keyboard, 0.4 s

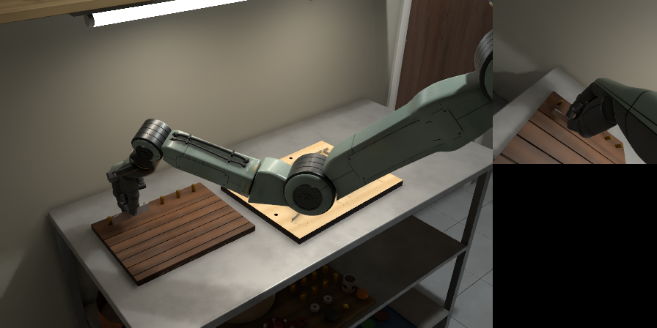R -289 717 1021, 0 100 0, -63 0 78, 0, tips 19 47 149, 30 63 150, 8 64 149, -13 52 68. Camera 798, 0 50 86, 100 1 0

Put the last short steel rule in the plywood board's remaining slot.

> d71 r5 w48 i1 q1 l1
